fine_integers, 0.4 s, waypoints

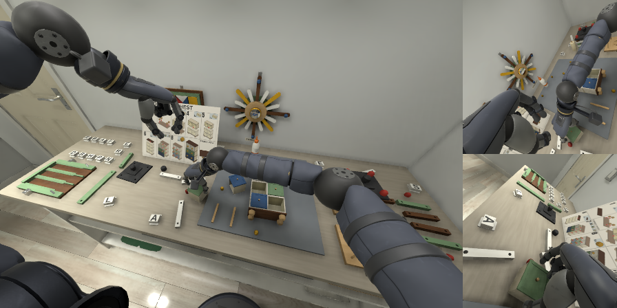R 472 241 63, 0 2 -100, 26 97 2, 48, tips 15 4 124, 15 89 125, 6 44 74, -10 40 66, -22 39 60. L 421 250 365, 0 0 -100, -82 58 0, 23, tips 15 -27 124, 24 -66 126, 7 -66 125, -10 -40 66, -21 -40 59. Base. Head 13 42. Camera 132 19 581, 73 17 -66, 22 -98 0
47237,24133,6345,4140,31123,271,4775,1521,382,12444,1535,8950,12509,642,4364,7388,-997,3997,6571,-2152,3858,5974,42104,24967,36499,14467,-27872,2,2334,1509,-2747,12435,2389,-6554,12553,657,-6607,12506,-993,-4019,6576,-2117,-3952,5916,0,0,0,2231,7257

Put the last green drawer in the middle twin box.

47225,24111,6348,4140,31120,265,3903,1525,941,12444,1538,8098,12509,644,4371,7372,-1000,4008,6521,-2130,3859,5976,42095,24964,36500,14466,-27874,0,2311,1513,-2690,12431,2387,-6559,12552,654,-6612,12504,-1005,-4025,6559,-2086,-3954,5932,10,0,0,2228,7257
